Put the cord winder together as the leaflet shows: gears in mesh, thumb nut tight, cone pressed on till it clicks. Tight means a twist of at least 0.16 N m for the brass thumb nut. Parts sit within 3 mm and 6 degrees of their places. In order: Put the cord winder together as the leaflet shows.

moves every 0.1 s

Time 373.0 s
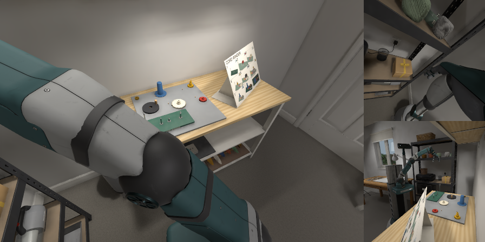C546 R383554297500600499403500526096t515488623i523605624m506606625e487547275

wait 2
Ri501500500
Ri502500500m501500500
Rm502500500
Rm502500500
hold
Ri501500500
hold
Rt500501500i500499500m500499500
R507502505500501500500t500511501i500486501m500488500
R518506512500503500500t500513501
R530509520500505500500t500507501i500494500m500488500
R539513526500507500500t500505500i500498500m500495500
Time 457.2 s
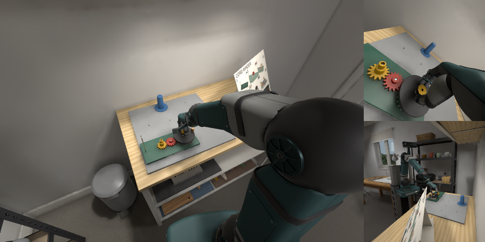C546 R499636367500600501471499596027t515525624i524567626m506568625e532531272

Ri500502500
R502500500
R509500503500503500500
R516499507499505500500m501500500
R514499510499504500500
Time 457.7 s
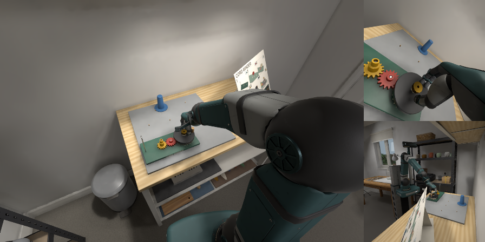C546 R503635369500600500474500597030t515524624i524569626m506569625e532531273

R507500512500502500500
R502500508
hold
hold
hold
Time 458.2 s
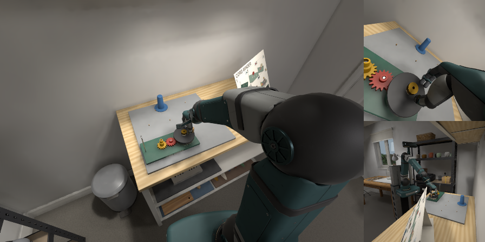C546 R504635372500600500476500597030t515524624i524569626m507569625e532532275

R479500493500495500500
R461500485500490500500
R472500478500492500500t502502500
R496500477
R524499489500505501500
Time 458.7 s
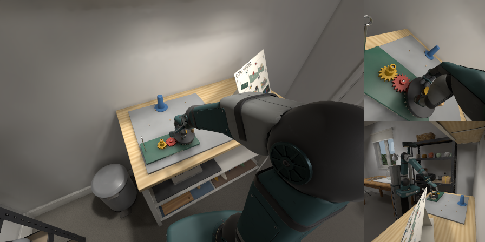C546 R496635363500600501467500594032t515524624i524569626m508573626e532531271

R538500507500511500500
R528502519499509500500m498491498
R507501522499503500500i498493499
R478500511500495499500i499496499m500499500
R462501493500490499500i500499500
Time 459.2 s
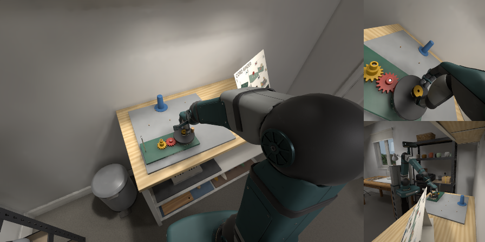C546 R499636369500600499471501596034t511520625i523569625m506569625e532532274

R474499479501492500500
R497500477
R524500490500505500500
R539500507499511500500
R529502520499509500500m498491498
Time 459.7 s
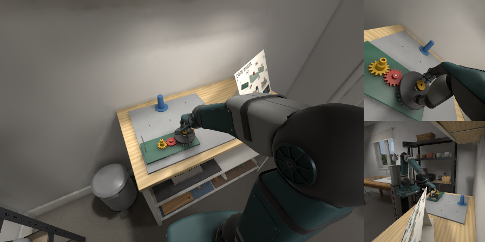C546 R503635365500600500473500596036t515524624i526576627m507574627e534531269

R507501522500503500500m499494498
R477500510500495500500i499496499m500499499
R462500493500490500500i500499500m500501500
R475499480500492500500
R497500477500498500500
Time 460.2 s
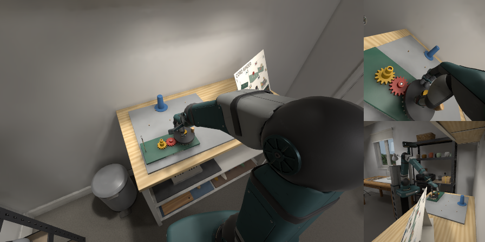C546 R495636365501600500466500594031t515524625i524569626m506569625e532532273

R524500490500505501500
R539500507500510500500
R529502520499508500500m498491498
R507501522m499494499
R478500510500495500500i499496499m500499500
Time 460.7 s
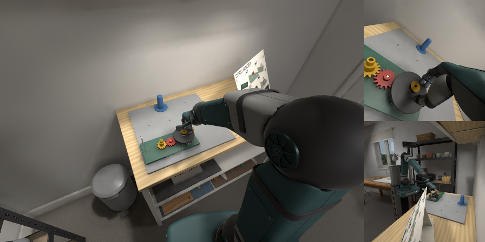C546 R503636370500600500475500597030t515525624i524569626m506569625e532532273

R462501493500490500500i500499499
R474500480501492500500
R497500477i500501500
R525499489500505500500
R539499507499511500500
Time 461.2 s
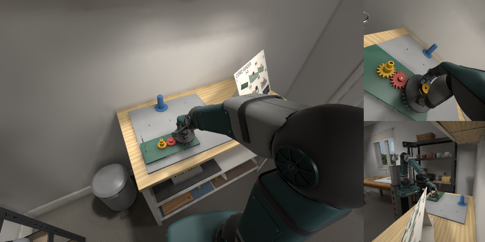C546 R501635364500600501471499596036t515524624i525573626m508578627e533531269

R528502520499509500500m498491498
R507501522500503500500i498492499m499494498
R478500511500495500500m500499500
R462501493500490500500i500499500
R474500480500492500500
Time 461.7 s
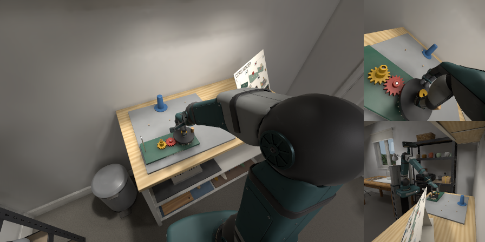C546 R495636368500600500467500594032t514522625i524569625m506569626e531532275

R497500477500498500500
R525500490500506501500
R539500507500511500500
R529502519499508500500m499491498
R507501522m499494498
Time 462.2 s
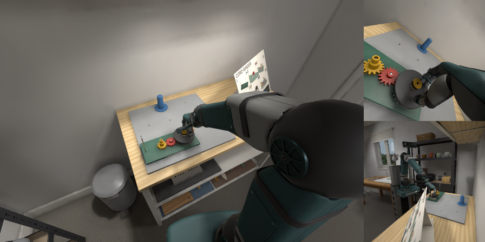C546 R504636368500600500476500597031t515524624i524571626m507569626e533531271

R478500511500495500500i499496499m500499499
R462500493500489499500
R474499479501492500500i499500500
R497500477i500501500
R525500490500506500500
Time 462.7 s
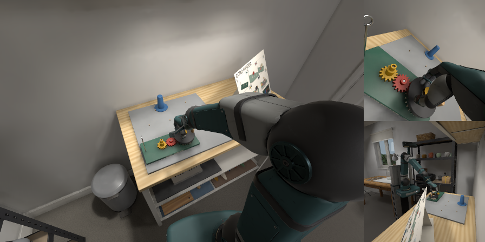C546 R496636363500600501467499594032t515524624i524569625m507573626e532531271

R539500507500511500500
R529502520499509500500m498491498
R510501523i498493499m499494499
R499500517i499496500m500499500
R500500507
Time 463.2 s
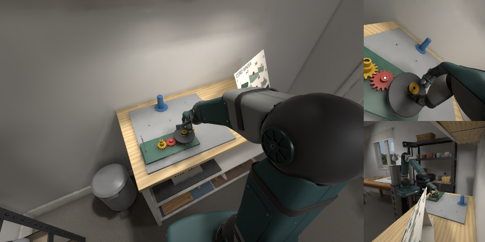C546 R504636371500600500476500597029t515525624i524569625m506569625e532532275

hold
hold
R478501494500494500500
R461500485500489500500
R472500478500491500500t502501500
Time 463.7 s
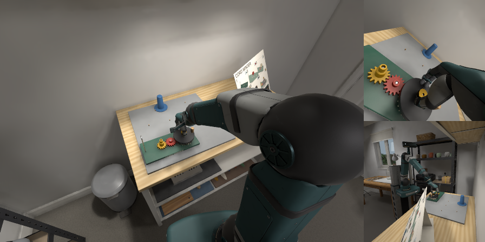C546 R497636369500600500469500595034t512520625i524569625m507569625e531532275

R496500477500498500500
R524499489500506501500
R539499507500511500500
R528502519499508500500i500501500m498491498
R507502522i498493499m499494499
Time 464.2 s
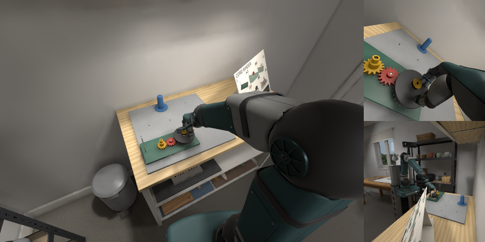C546 R504636367500600500476500597032t515524624i524572626m507570625e533531271

R478500511500495500500i499496499m500499500
R462500493500490499500i500499500
R474499479501492500500
R497500477t504505499
R525500490500505500500t501502500
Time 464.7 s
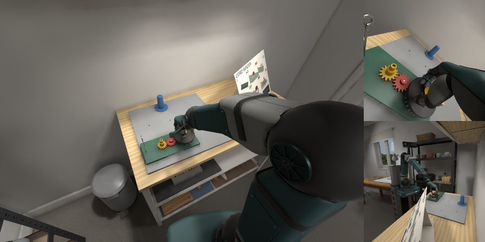C546 R496636364500600501466500594030t515524624i524569626m507569625e532531271

R539500507499511500500
R528502519499509500500m498491498
R507501522500503500500i498492499
R478500511500495499500m500499500
R462501493500490499500i500499500
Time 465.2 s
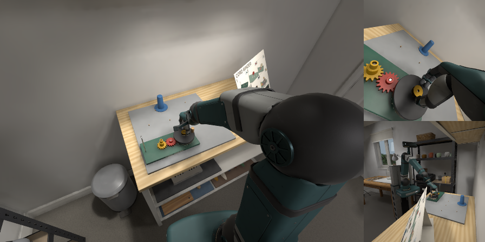C546 R499636369500600499471501596034t511520625i524569626m506569625e532532275

R474500479500492500500t503501500
R497500477t504505499i500501500
R524499490500506501500
R539500507500511501500
R529502519499508500500t500499500
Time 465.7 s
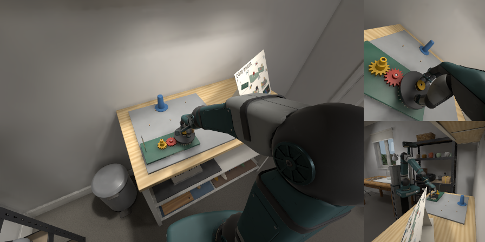C546 R504636366500600500475500597033t516525624i525576626m507571626e533531270

R507501522i498492499m499494498
R478500511500495500500m500499499
R462501493500490500500i500499500
R474500479501492500500t502502500
R497500477t503505500
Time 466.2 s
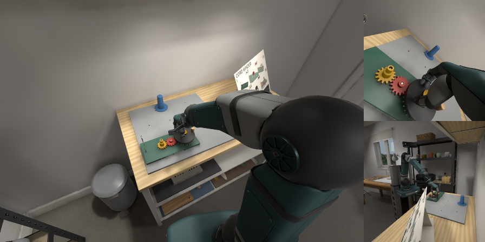C546 R495636365500600500466500594031t515523624i524569626m507569625e532532273

R525499490500505500500t501502500
R539499507500511500500
R529502520499509500500
R507501522499503500500m499494499
R478500511500495500500i499495499m499499500
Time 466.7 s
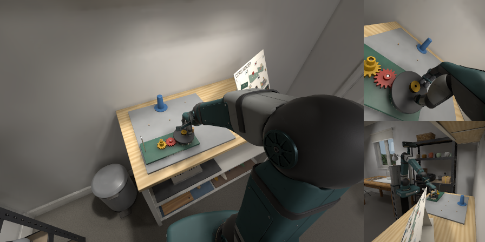C546 R503636370500600500475500597030t515525624i524570626m507569625e532532274

R462500493500490500500i500499499
R475500479501492500500
R497500477500498500500i500501500
R524500490500506500500
R539500507500511500500
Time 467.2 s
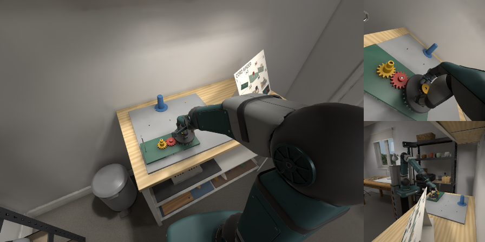C546 R500636364500600501471499596036t515524624i525572626m507578627e533531270

R529502519m499491498
R508501523i497492499m500494499
R478500511500495500500m500499500
R462500493500490500500i500499500
R474499479500492500500
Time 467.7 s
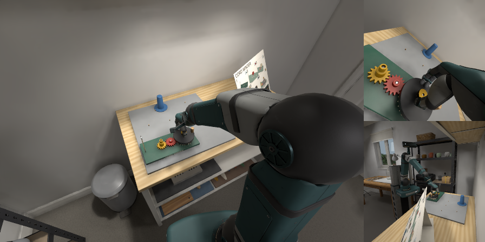C546 R495636368500600500467500594032t513522625i524569625m506569625e531532275

R497500477500498500500t505505500
R525500490500506501500
R539500507500511501500
R529502519499508500500t499500500m498491498
R512501523m500494499
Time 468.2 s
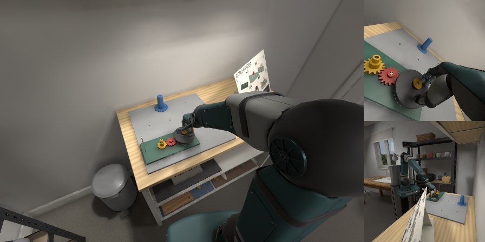C546 R504636368500600500476500597031t515525625i524571626m506570625e532531272

R500500518i499495500m500499500
R500500508i500499500
hold
hold
R498500497501496498500t500497500i500503500m500503500
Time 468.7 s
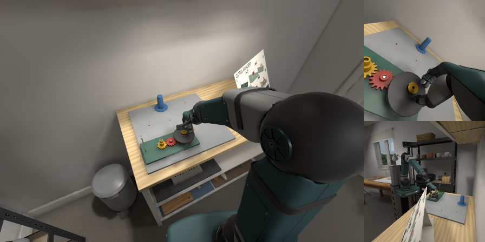C546 R505636372501600500476500597030t515525625i524569625m506569625e532532275

R496500493502492496500
R495500491502490495500
R494500492502490495500
R493500494502490495500
R493500495502490495500
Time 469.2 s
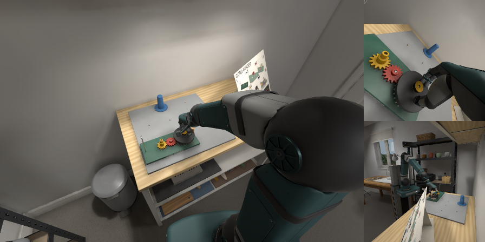C546 R502636368510599505459500591035t515522625i524571626m506572625e532532273

R493500496502490495500
R493500496503490495500t501503500i500499500m500499500
R495500497503491495500t500502500m500498500
R497500498503491495500t500501500
R498500499503492495500
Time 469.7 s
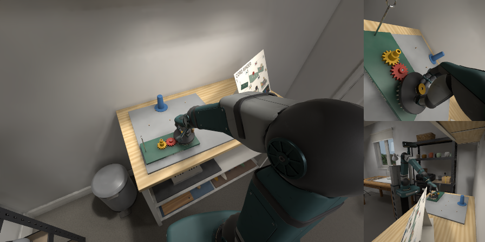C546 R500636367518598512443500582032t515524625i524571625m506570625e532531272

R498500499503492496500
R499500499502495497500
hold
hold
Rt500505500i500495500m500495500
hold
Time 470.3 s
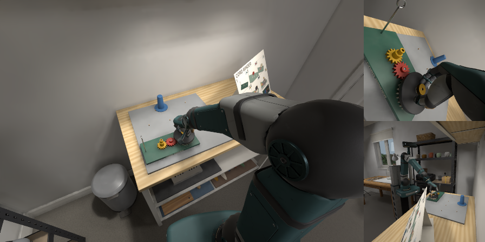C546 R500636367521597516439500579030t515524625i524570626m506569625e532531271

Rt500505500i500494500m500495500
Rt500505500m500500499
Rt500505500i499500500
Rt500504499i499496499m500496499
Rt501514495i498490497m500490497
Rt502522491i498485495m500486495
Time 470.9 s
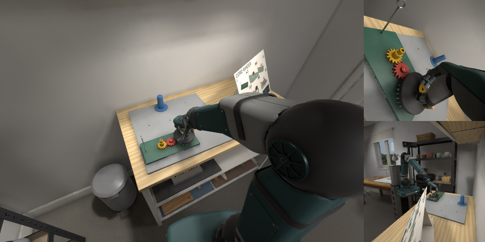C546 R500636367521597516439500579020t515531624i524565626m506566625e532531271

R500500500500501501500t502524491i498485495m499486495
R501500501498506504500t502526490i498485495m499486494
R502499501495512507500
R502499501494515509500
R502499501494516510500
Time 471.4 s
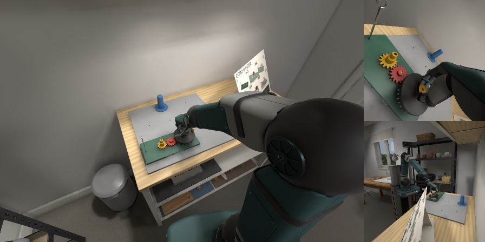C546 R500636367512599507453500588018t513531624i524563625m506566625e532531272

R503499501495516510500
R504500501496516510500
R504500501496517510500t508526490i498488496
R505500501496517511500
R505500500497516511500
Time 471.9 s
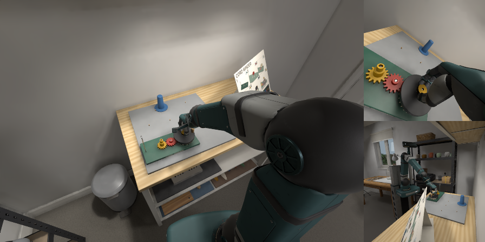C546 R500637367495600499478500598017t510532623i525562625m506566625e532531272

R504499500498516511500
R504500500499516511500t511524490m499484494
R505500500500516512500
R505500500500516512500
R505500500500515512500t513523491i496486495
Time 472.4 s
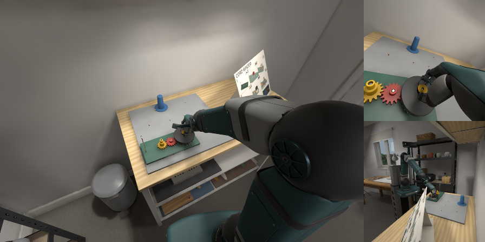C546 R500637367473596502508500600016t510533623i526563625m505566625e533531271

R504500500500510508500
hold
hold
Rt510518494i497489496m500488496
Rt503506499i499496499m500496499
Rt500499500i500501500m500501500
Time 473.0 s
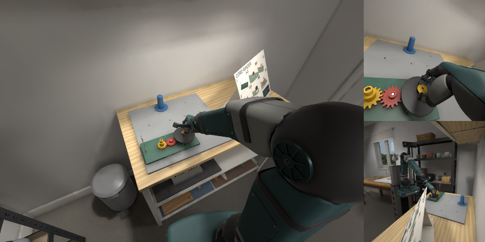C546 R500637367469595504513500599017t511532623i526563626m505566625e533531270

Rt500497500i500503500m500503500
Rt500496500i500505500m500505500
Rt502493500i499506499m501507500
Rt503494500i497505499
Rt503496501i498502500
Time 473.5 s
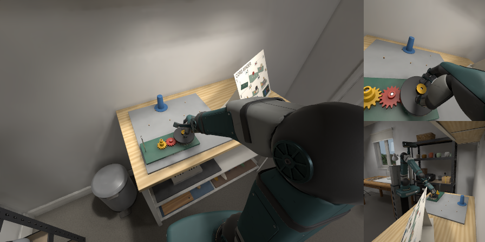C546 R500636367469595504514500599032t512525623i525571625m506573625e533531270

R500498501t502492501i499506500m501507500
R500490505t501485500i500513500m500514500
R498482512501501501500t501487500m500510500
R492480526501503503500m500504500
R486483539501504505500
